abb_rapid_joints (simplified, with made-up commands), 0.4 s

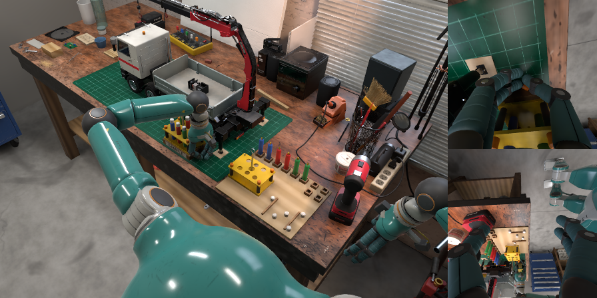R joints 117 100 -61 134 124 -78 -108, 361 -191 989, 4 33 -94, -99 12 0, 110, tips 0 -64 146, 12 63 147, -12 63 147. L joints 82 96 -55 106 -83 82 -170, 480 396 840, 2 -2 -100, -93 38 -3, 0, tips 0 8 144, 12 -7 146, -12 -7 146. Torso joints 367. Base. Camera -227 -184 1735, 60 41 -69, 57 -82 0
T_ROB_R: MoveAbsJ [117.1,99.8,-61.1,134.0,123.9,-78.2,-108.3], v10, fine, tool0;
T_ROB_R: g_MoveTo 109.8;
T_ROB_R: Set_thumb [0.0,-63.8,145.7];
T_ROB_R: Set_index [11.5,63.1,146.8];
T_ROB_R: Set_middle [-11.5,63.1,146.8];
T_ROB_L: MoveAbsJ [81.9,96.5,-54.9,106.3,-82.8,82.2,-169.6], v10, fine, tool0;
T_ROB_L: g_MoveTo 0.0;
T_ROB_L: Set_thumb [0.0,8.4,144.4];
T_ROB_L: Set_index [11.5,-7.0,145.8];
T_ROB_L: Set_middle [-11.5,-7.0,145.9];
Set_torso [366.6];
Set_base [0.0,0.0,0.0];

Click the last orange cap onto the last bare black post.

T_ROB_R: g_MoveTo 109.9;
T_ROB_R: Set_thumb [0.0,-64.0,145.7];
T_ROB_R: Set_index [11.5,62.6,147.2];
T_ROB_R: Set_middle [-11.5,62.6,147.2];
T_ROB_L: MoveAbsJ [82.3,96.0,-54.4,109.3,-83.2,82.7,-166.0], v50, fine, tool0;
T_ROB_L: Set_thumb [0.0,7.0,144.7];
T_ROB_L: Set_index [11.5,-6.0,145.8];
T_ROB_L: Set_middle [-11.5,-5.6,145.8];
